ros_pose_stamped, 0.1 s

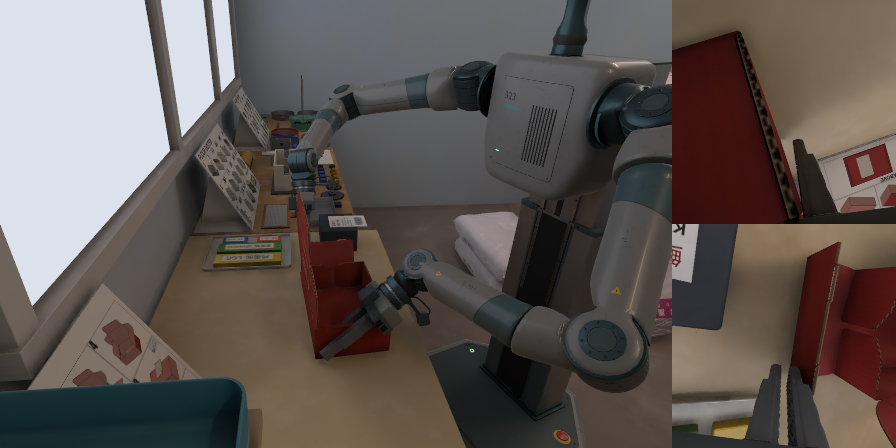R 560 -280 47, 15 44 -88, 23 85 47, 8. L 649 68 26, 80 -9 -60, 26 94 20, 22. Base. Camera 915 666 644, -38 -81 -45, -91 42 1
right_pose: {position: {x: 0.5599, y: -0.2804, z: 0.0472}, orientation: {x: 0.131, y: 0.962, z: 0.236, w: 0.047}}
right_gripper: {position: 0.0078}
left_pose: {position: {x: 0.6495, y: 0.0685, z: 0.0262}, orientation: {x: 0.164, y: 0.879, z: 0.031, w: 0.447}}
left_gripper: {position: 0.0220}
base: {forward: 0.0000, left: 0.0000, turn_left: 0.000}

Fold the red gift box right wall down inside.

right_pose: {position: {x: 0.5594, y: -0.2766, z: 0.0567}, orientation: {x: 0.141, y: 0.959, z: 0.229, w: 0.095}}
right_gripper: {position: 0.0478}
left_pose: {position: {x: 0.6491, y: 0.0668, z: 0.0218}, orientation: {x: 0.162, y: 0.874, z: 0.036, w: 0.457}}
left_gripper: {position: 0.0203}
base: {forward: 0.0000, left: 0.0000, turn_left: -0.001}
